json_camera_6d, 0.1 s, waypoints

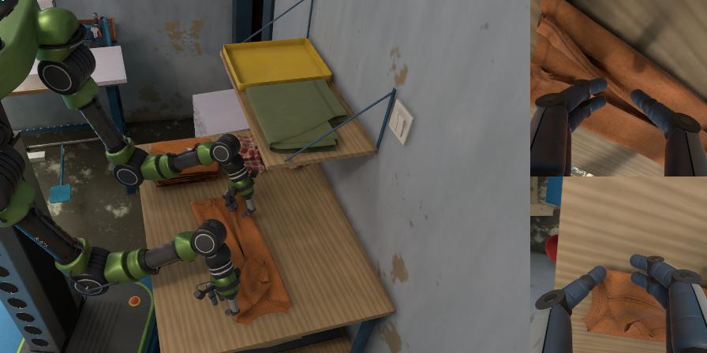R -114 350 1282, -9 71 70, -63 -59 51, 28, tips 0 -23 145, 12 22 147, -12 22 146. L -86 110 1541, -10 71 70, 78 50 -39, 28, tips 0 23 146, 12 -22 147, -12 -22 146. Base. Camera 2057, 6 -72 -70
{"right": {"position": [-0.114, 0.350, 1.282], "rotation": [-0.774, 0.389, -0.499, -0.626, -0.588, 0.512], "gripper": 0.028, "thumb": [0.000, -0.023, 0.145], "index": [0.012, 0.022, 0.147], "middle": [-0.012, 0.022, 0.146]}, "left": {"position": [-0.086, 0.110, 1.541], "rotation": [0.622, -0.504, 0.599, 0.777, 0.496, -0.389], "gripper": 0.028, "thumb": [0.000, 0.023, 0.146], "index": [0.012, -0.022, 0.147], "middle": [-0.012, -0.022, 0.146]}, "base": [0.000, 0.000, 0.000]}

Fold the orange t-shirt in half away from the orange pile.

{"right": {"position": [-0.119, 0.342, 1.290], "rotation": [-0.774, 0.389, -0.499, -0.626, -0.588, 0.512], "gripper": 0.028, "thumb": [0.000, -0.023, 0.146], "index": [0.012, 0.022, 0.147], "middle": [-0.012, 0.022, 0.147]}, "left": {"position": [-0.086, 0.107, 1.543], "rotation": [0.632, -0.498, 0.594, 0.769, 0.500, -0.399], "gripper": 0.028, "thumb": [0.000, 0.023, 0.145], "index": [0.012, -0.021, 0.147], "middle": [-0.012, -0.023, 0.147]}, "base": [0.000, 0.000, 0.000]}
